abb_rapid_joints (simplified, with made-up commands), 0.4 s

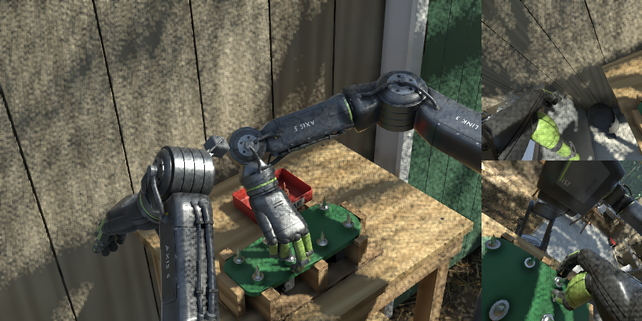R joints 101 15 -105 68 -39 93 75, 441 -39 90, -1 1 -100, -91 42 1, 32, tips 15 23 124, 24 70 126, 6 70 125, -10 40 60, -22 40 54. L joints 91 38 -54 93 63 -102 43, 550 204 257, 0 0 -100, -100 0 0, 96, tips 15 12 123, 21 -106 124, 4 -106 125, -13 -107 122, -28 -104 102. Torso joints 348. Base. Camera 32 691 918, 46 -67 -59, -85 -53 -6
T_ROB_R: MoveAbsJ [101.1,14.5,-104.9,67.7,-39.1,93.3,74.5], v10, fine, tool0;
T_ROB_R: g_MoveTo 31.9;
T_ROB_R: Set_thumb [15.0,23.0,124.4];
T_ROB_R: Set_index [23.9,70.0,125.5];
T_ROB_R: Set_middle [6.3,69.9,125.0];
T_ROB_R: Set_ring [-9.9,40.2,60.2];
T_ROB_R: Set_little [-21.8,40.1,54.1];
T_ROB_L: MoveAbsJ [91.2,38.5,-54.1,92.6,62.6,-101.7,42.5], v10, fine, tool0;
T_ROB_L: g_MoveTo 96.0;
T_ROB_L: Set_thumb [15.0,12.0,123.1];
T_ROB_L: Set_index [21.1,-105.6,124.2];
T_ROB_L: Set_middle [4.0,-106.2,125.3];
T_ROB_L: Set_ring [-12.6,-106.9,121.5];
T_ROB_L: Set_little [-28.2,-104.4,102.2];
Set_torso [347.8];
Set_base [0.0,0.0,0.0];

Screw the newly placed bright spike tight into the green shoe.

T_ROB_R: MoveAbsJ [102.4,1.4,-107.9,59.7,-49.8,113.7,33.7], v150, fine, tool0;
T_ROB_R: g_MoveTo 31.0;
T_ROB_R: Set_thumb [15.3,23.8,124.4];
T_ROB_R: Set_index [23.9,69.6,125.6];
T_ROB_R: Set_middle [6.2,70.5,125.0];
T_ROB_R: Set_ring [-9.9,40.3,64.0];
T_ROB_R: Set_little [-21.4,39.4,57.9];
T_ROB_L: MoveAbsJ [91.2,38.5,-54.1,92.7,62.6,-101.7,42.6], v10, fine, tool0;
Set_base [-0.2,-0.1,0.0];
